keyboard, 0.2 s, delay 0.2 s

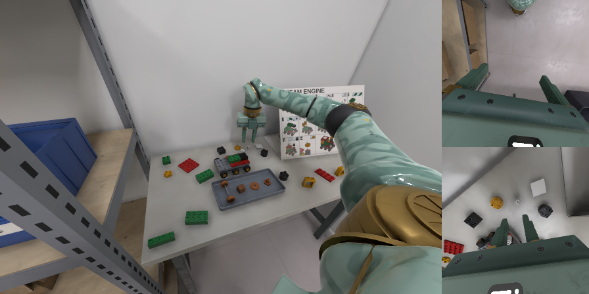R 122 358 547, 1 100 -1, 100 -1 -1, 30. L -402 278 -334, 1 100 0, 20 0 -98, 110. Base. Head -42 36. Camera 430, 0 59 81, 100 0 0

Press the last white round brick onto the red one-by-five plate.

R> d2 f8 w3 e2
